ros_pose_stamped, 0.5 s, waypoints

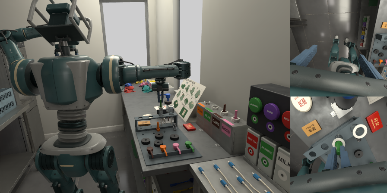R 401 -422 207, 0 0 -100, -9 -100 0, 11. L 322 144 487, 0 0 -100, 0 -100 0, 110. Base. Camera -817 -430 595, 96 9 -28, 8 -100 -5
right_pose: {position: {x: 0.4014, y: -0.4216, z: 0.2070}, orientation: {x: 0.999, y: -0.043, z: -0.002, w: 0.001}}
right_gripper: {position: 0.0106}
left_pose: {position: {x: 0.3219, y: 0.1440, z: 0.4874}, orientation: {x: 1.000, y: 0.000, z: 0.000, w: 0.000}}
left_gripper: {position: 0.1100}
base: {forward: 0.0000, left: 0.0000, turn_left: 0.000}

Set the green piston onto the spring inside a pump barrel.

right_pose: {position: {x: 0.4014, y: -0.4218, z: 0.1999}, orientation: {x: 0.999, y: -0.043, z: -0.002, w: 0.000}}
right_gripper: {position: 0.0085}
base: {forward: -0.0002, left: -0.0001, turn_left: 0.000}
